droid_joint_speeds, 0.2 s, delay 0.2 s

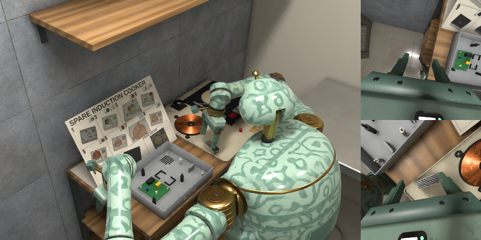R joints 101 42 -78 124 -121 108 -18, 433 -111 80, 5 19 -98, 91 -41 -3, 86. L joints 95 96 -57 134 -122 110 6, 401 403 153, 37 2 -93, 5 -100 0, 59. Torso joints 220. Base. Camera -297 812 1079, 55 -57 -61, -71 -70 1

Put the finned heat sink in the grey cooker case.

[-0.02, 0.11, 0.00, 0.03, 0.04, -0.06, -0.18, 0.22, 0.00, 0.00, 0.00, 0.00, 0.00, 0.01, 0.00, 0.46, 0.000, 0.000, 0.000, 0.00]
